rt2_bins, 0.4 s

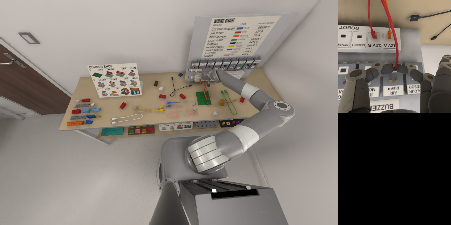R 789 -205 179, 78 11 -61, -9 99 7, 4, tips 0 -15 155, 30 121 160, 0 13 159, -30 124 158. Base. Head -4 62. Camera 3 151 920, 47 -3 -88, -7 -100 0

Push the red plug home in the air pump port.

0 126 128 129 128 128 128 213 128 118 130 128 127 129 128 135 128 128 128 128 128 128 128 128 128
